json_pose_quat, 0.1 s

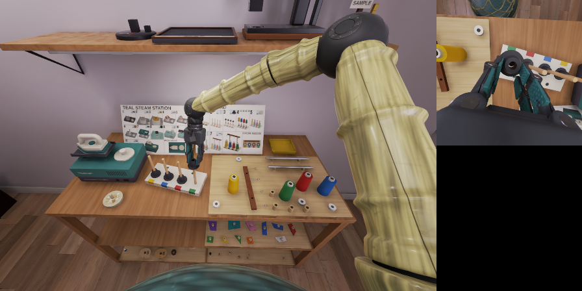R 663 146 193, -25 5 -97, 23 97 0, 33. Base. Camera 134 5 742, 75 5 -66, 6 -100 0
{"arm": {"position": [0.663, 0.146, 0.193], "rotation": [0.128, -0.114, -0.985, -0.013], "gripper": 0.033}, "base": [0.000, 0.000, 0.000]}

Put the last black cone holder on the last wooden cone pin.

{"arm": {"position": [0.663, 0.146, 0.175], "rotation": [0.127, -0.114, -0.985, -0.015], "gripper": 0.021}}
